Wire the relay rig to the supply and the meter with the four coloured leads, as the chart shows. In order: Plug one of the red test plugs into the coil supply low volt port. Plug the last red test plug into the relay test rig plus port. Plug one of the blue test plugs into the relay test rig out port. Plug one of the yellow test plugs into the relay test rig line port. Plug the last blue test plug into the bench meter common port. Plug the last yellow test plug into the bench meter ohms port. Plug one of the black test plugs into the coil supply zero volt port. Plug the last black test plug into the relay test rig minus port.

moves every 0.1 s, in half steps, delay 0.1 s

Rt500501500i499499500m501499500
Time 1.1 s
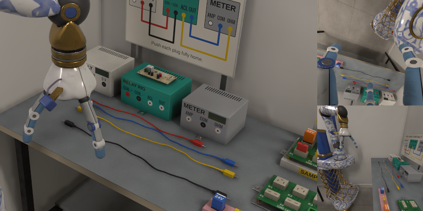C532 R464638446500600501430499571142t500418647i571541647m429541647e387562422

Rt500502500i495497501m505497501
Rt500521506i480489506m520489506
Rt500529507i480489505m520489505
Rt500529506i480489504m520489504
Rt500533500i480488501m520488501
Rt500535495i480488500m520488500
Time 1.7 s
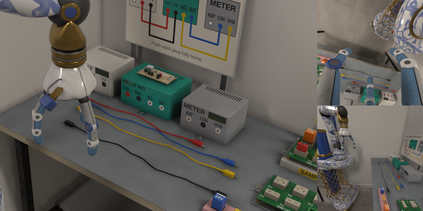C532 R464638446500600501430499571092t500450654i548528652m452528652e387562422

Rt500535490i481489498m519489498
Rt500533485i486492497m514492497
Rt500531481i490494497m510494497
Rt500527477i492496496m508496496
Rt500522480i495497497m505497497
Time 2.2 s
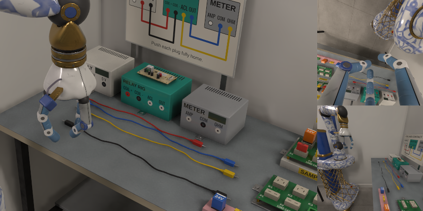C532 R464638446500600501430499571025t500505634i524514649m476514649e387562422

Rt500517482i497498498m503498498
Rt500510484
Rt500505491 B503500502
Rt500501495 B510499508
Rt500500496 B520499515
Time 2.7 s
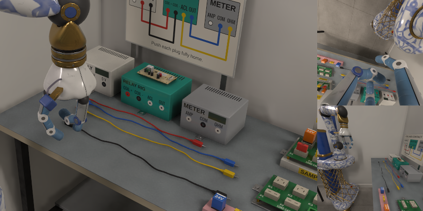C532 R465638446500600501429499571033t500526610i520512647m480512647e389562424

Rt500500496 B529499521
Rt500500496 B536499527
B541498531
Rt500500499 B543498532
B542498531
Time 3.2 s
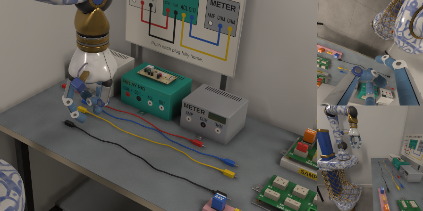C532 R476638467500600501423499564033t500526604i520512647m480512647e403562438

Rt500500501 B538499528
B533499524
Rt500500502 B525499519
B516499512
Rt500500503
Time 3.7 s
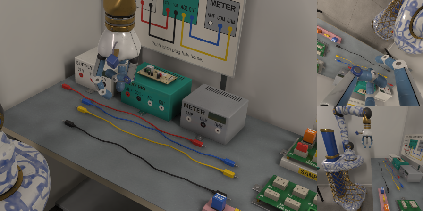C532 R485638488500600500417500556033t500526606i520512647m480512647e414562451

hold
hold
hold
hold
hold
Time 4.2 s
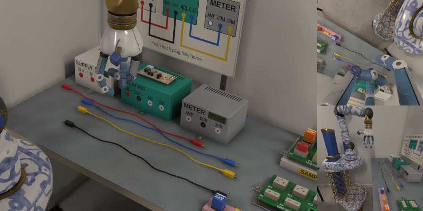C532 R485638488500600501417499556033t500526608i520512647m480512647e414562451

hold
hold
R493508519
R482520543501500501500
R470532572503500503500
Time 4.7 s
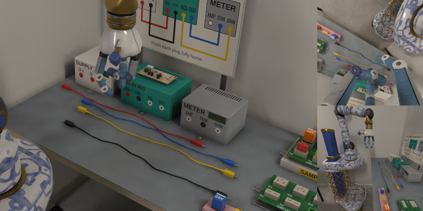C532 R483640493499600501417499556033t500526608i520512647m480512647e414562452

R462542593503500503500
R457546602503500503500
R457548605504500504500
R457548605504500504500
R457548605
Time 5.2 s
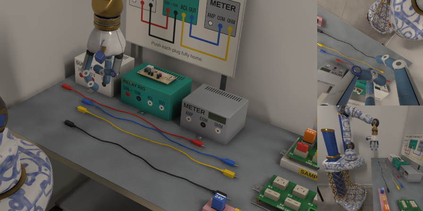C532 R472653519496600502418495556033t500526608i520512647m480512647e419561466

R457546605505500503500
R457546605
R457548605504500504500
R456548607504500504500
R459548607505502503500
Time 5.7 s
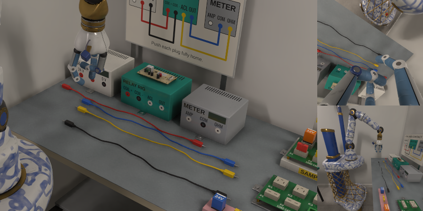C532 R460666548493600504418492556033t500526608i520512647m480512647e422564488

R457546605505502503500
R457546605505500503500
R457548605505500503500
R459548607505500503500e494546583
R459548607505500503500e491550580
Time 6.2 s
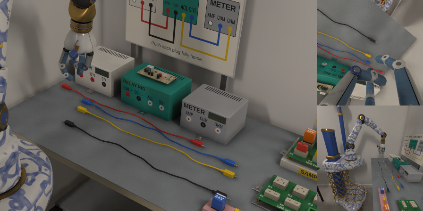C532 R448679576490599506419488557033t500526608i520512647m480512647e422574511

R457548605505500503500e494556578
R457548605504500504500e496560573
R459554601505500503500e496568573
R462562596505500503500
R469570576505500503500
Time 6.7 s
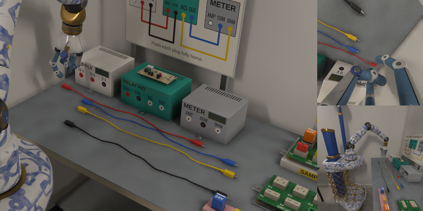C532 R436694603487599508419484556033t500526608i520512647m480512647e421592531

R478574557
R488562535
R495546518
R500524506
hold
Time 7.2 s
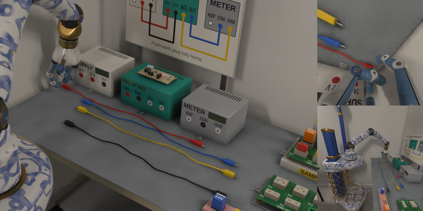C532 R433708612486599509419483556033t500526608i520512647m480512647e421603539

hold
hold
hold
Rm489506500
Rm488507501
Rm488507501
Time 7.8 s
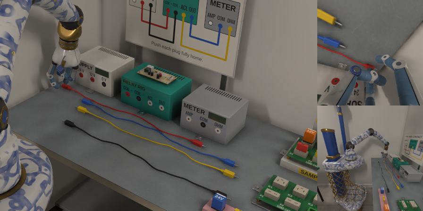C532 R433708612486598510419483556036t500526608i520512647m475514647e421603539

Rm487508500
Rm488507499
Rm490506499
hold
hold
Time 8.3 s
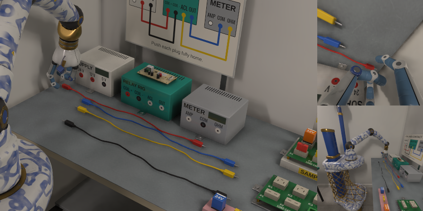C532 R433708612486598510419483556050t500526608i520512647m458524647e421603539

hold
R504512502500502500500
R505524503500504500500
R504526502
R503522500
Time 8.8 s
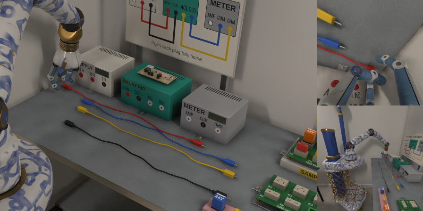C532 R434711612486599510420483558051t500526608i520512647m457525647e422606541

R501512499
hold
R500500500
hold
Rm509495500
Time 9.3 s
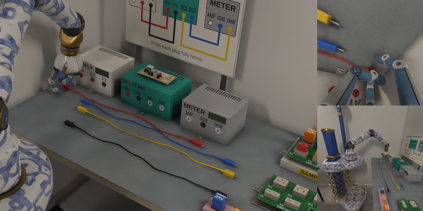C532 R434714612486598510420483558051t500526608i520512647m457525647e422607541

Rm513493501
Rm512493501
Rm512493501
Rm513492499
hold
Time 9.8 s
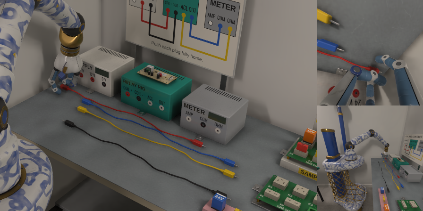C532 R434714612486598510420483558040t500526608i520512647m471517648e422607541

Rm507496499
hold
hold
hold
R501500507
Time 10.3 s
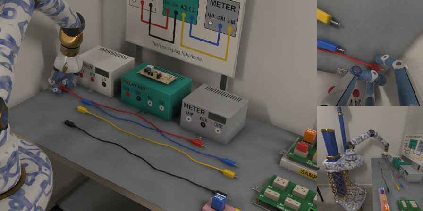C532 R434714612486598510420483558033t500526608i520512647m480512647e422607541

R501500513
R501500510
hold
R500498500501498501500
hold
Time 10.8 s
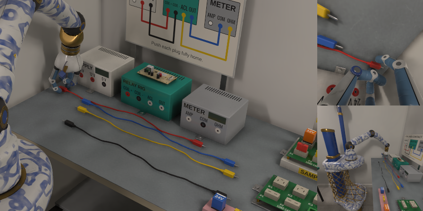C532 R434714614486598510420483558033t500526608i520512647m480512647e423608542

R500498500500500500500
hold
R500500500
Ri492495500m508495500
Ri483491492m517490492
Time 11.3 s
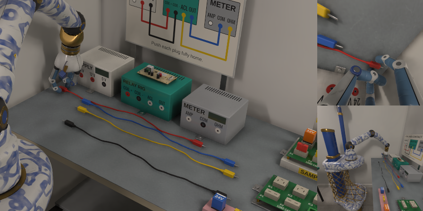C532 R434714614486598510420482557032t500526608i520511647m480511647e423608542

Ri483490491m517490491
Ri484491490m516491490
Ri483494489m518494489
Ri481497489m519497489
hold
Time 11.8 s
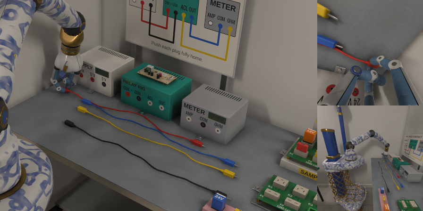C532 R434714614486598510420482557017t500526608i512501643m488501643e423608542

Rt500500498i482499490m518499490
Rt500500497
hold
hold
hold
R500488500
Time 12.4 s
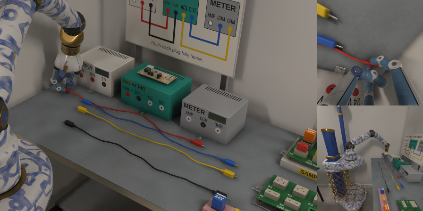C532 R434714614486598510420482557017t500526605i511502642m488501643e423608542

R500474500500504500500
R499456499501518501500
R495442494501534501500e476458479
R490438485503552503500e463446471
R484442479504564504500
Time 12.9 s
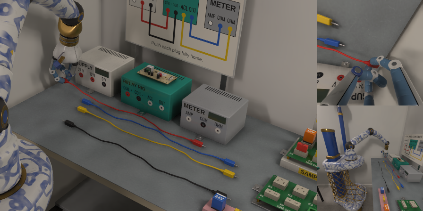C532 R433702613487598515436480575017t500526605i511502642m488501643e418599537

R476456467505568503500
R473474457504568502500
R492488458504568502500
R522496467504568502500
R543502485503568500500
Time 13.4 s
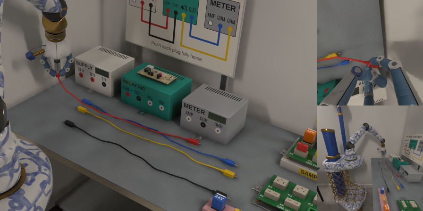C532 R431695604498597525494475597017t500526605i511502642m488501643e407587527

R549506501504568499500e468518512
R547516514504568499500
R543526521506566497500
R534534523504554496500
R523534523503538497500
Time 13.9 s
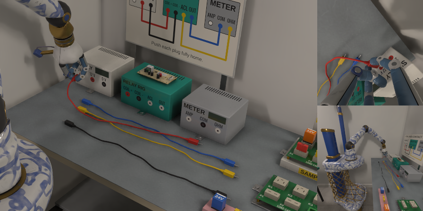C532 R444701607514596525550472582017t500526605i511502642m488501643e400596533

R514528519501520499500
R509520513
R504510504
hold
R501500499
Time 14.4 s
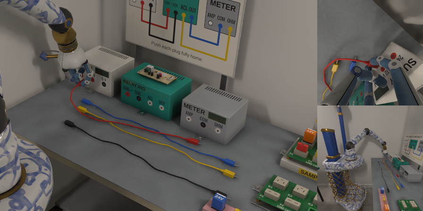C532 R446705610517596524557471577017t500526605i511502642m488501643e399601537

hold
R501500501500502500500
R506500500
R511502501500502500500
R514504504
R512504505500502500500
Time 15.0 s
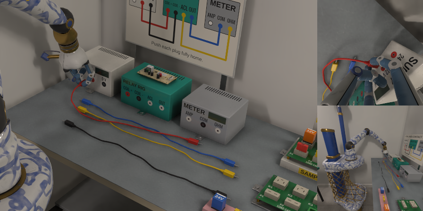C532 R448706610517596523558471576017t500526605i511502642m488501643e400602538

R510502505
R509500508
R509500510
R509500513
R509498513
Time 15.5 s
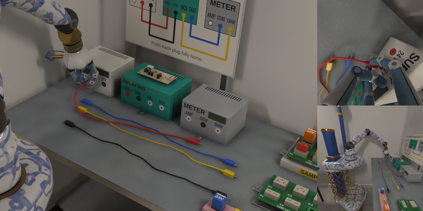C532 R450706612517596523558471576017t500526605i511501642m488501643e402604539

R510500515
hold
hold
R503498500
R500500497
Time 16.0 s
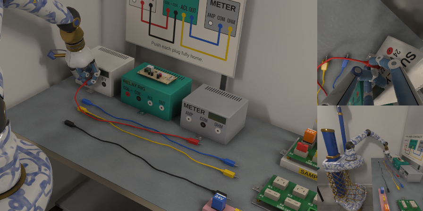C532 R451706614517596523558471576017t500526605i511499641m488499642e403605540

hold
R499500499
hold
hold
Rt500500501i501503498m499503498
Rt500500502i508504499m492504499
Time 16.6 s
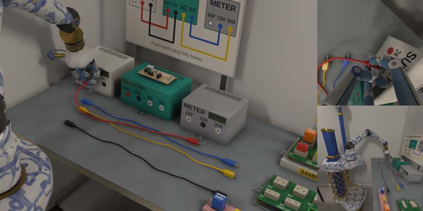C532 R451706614517596523558471576017t500526605i511500641m488500642e403605540

Ri508504499m492505499
Ri508504498m492505498
Rt500500498i504505503m496505503
Ri499504504m502504504
Ri494502503m506501503
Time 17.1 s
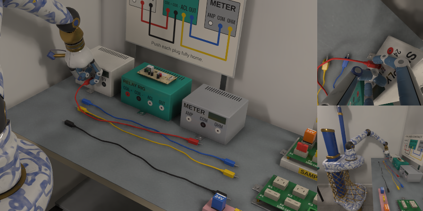C532 R451706614517596523558471576031t500526606i521507641m479507642e403605540

Ri495501503m504501503
Ri498501503
Rt500500501m500501502
hold
Rt500500502
R499500499501500499500
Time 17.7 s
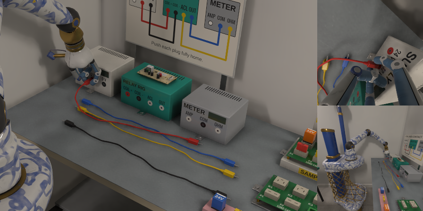C532 R451706614517596523558471576027t500526606i517509646m483509646e403605540

R494502490513498491500
R484504479525494483500t500500501
R480502475528494480500
R486502478525496480500
R492502485513498488500
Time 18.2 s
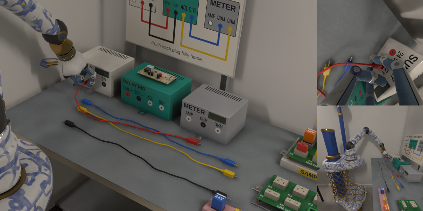C532 R448707609529586542550449570027t500526608i516509646m483509646e399596534

R497500494504500496500
hold
hold
Ri492496501m508496501
Ri488494497m512494497
Ri487493496m513493496
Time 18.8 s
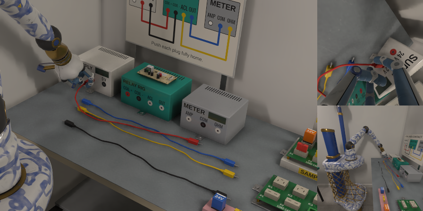C532 R448707609531585543549447569023t500527608i513507647m486508647e399595533

R500500500i490494495m511494495
Ri485492491m515492491
Rm516493491
Ri485494491m515494491
Rt500500498m515496492
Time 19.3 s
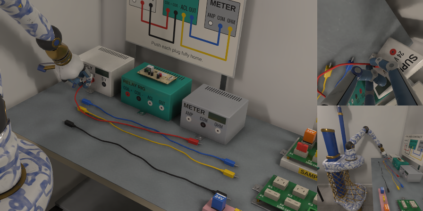C532 R448707609531585543549447569013t500526608i508502645m491502645e400595533

Rt500500497i485496492m514497492
hold
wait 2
R503500503
R505500509
R510498515
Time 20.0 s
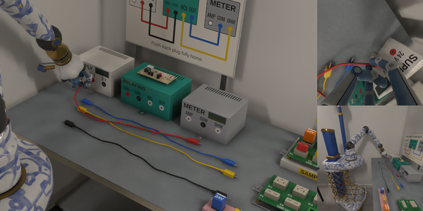C532 R448707609530585543549447569013t500526605i508500645m491500645e400596534

R514496519
R517496522
R520494525
R521494527t500500499
R520496528i486506496m514507496
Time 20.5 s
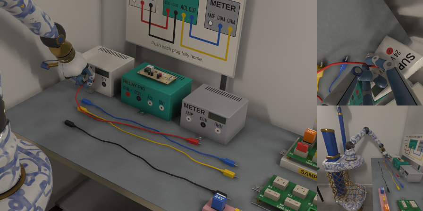C532 R451706613530585543549448570018t500526605i507491642m490492642e400599535

R518496527i486507496m515508496
R520496525t500500501
Rt500500502
hold
hold
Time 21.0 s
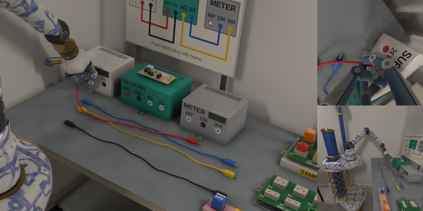C532 R452706615530586542549449570025t500526606i507485639m490485638e401600536

R511498512
R505500506
R501500499
R496500493
R492502488
R490502485t500500499
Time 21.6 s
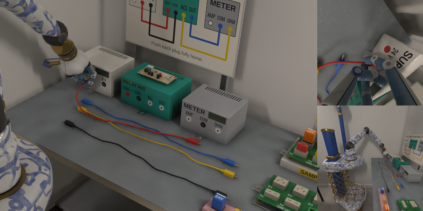C532 R451706613530585543549448569017t500526606i508492642m491493642e400597535

R490500485i485502493m515502493
R492500488t500500501i484497491m516498491
R495498491
Rt500500502
hold
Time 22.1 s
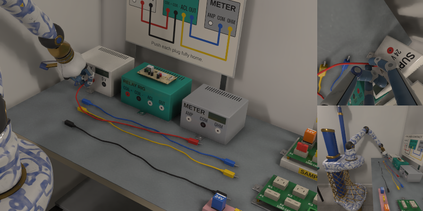C532 R450706611531585544549447569013t500527606i508500645m491500645e400596534

hold
Rt500500498i501501498m498502498
Ri508505500m492505500
Rm492504499
Ri508505499m492505499
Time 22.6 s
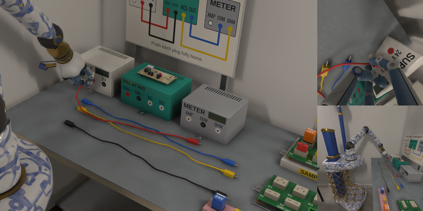C532 R449706610530585543549447569021t500527605i513503644m486504644e399596533

Ri509507501m492507501
Rt500500501i506506502m496506503
Ri503505503
Rt500500502
Rm501501501
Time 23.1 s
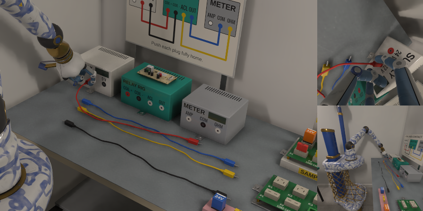C532 R449706610530585543549447569033t500527607i520511647m480511647e399596533

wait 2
R496482490
R498462477500502500500
R521454454499512501500e482470471
R550458436496524504500e482476473
R569472430493536507500
